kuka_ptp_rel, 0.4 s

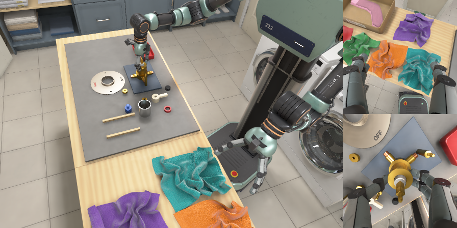R joints 11 42 87 42 -99 145, 460 -482 101, -1 0 -100, -83 -55 0, 42, tips 0 -30 145, 12 29 146, -12 29 146. L joints 24 0 113 0 -102 90, 604 238 279, 58 0 -82, 0 -100 0, 126, tips 0 75 145, 12 -74 147, -12 -74 147. Torso joints 792. Base. Camera 994 345 933, -43 -46 -78, -78 62 7

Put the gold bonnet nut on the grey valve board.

R: PTP_REL {A1 -0.15, A2 0.21, A3 0.24, A4 0.26, A5 0.06, A6 -46.02}
R: GRIP(27.0)
